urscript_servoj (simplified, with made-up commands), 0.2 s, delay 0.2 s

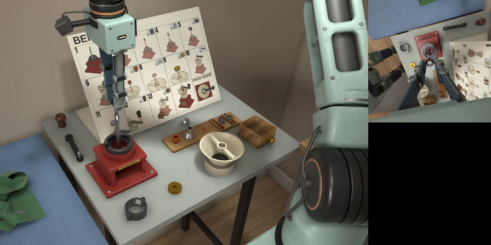R joints -144 -46 -97 95 -47 81 -39, 491 139 235, 0 0 -100, 100 3 0, 23. Torso joints 424. Base. Camera -117 405 679, 63 -47 -62, -57 -82 5
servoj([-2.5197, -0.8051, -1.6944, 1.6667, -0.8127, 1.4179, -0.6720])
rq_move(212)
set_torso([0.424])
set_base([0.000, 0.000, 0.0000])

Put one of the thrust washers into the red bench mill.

servoj([-2.5288, -0.8204, -1.7142, 1.6901, -0.8306, 1.3877, -0.6565])
rq_move(214)
set_base([0.000, 0.000, -0.0001])
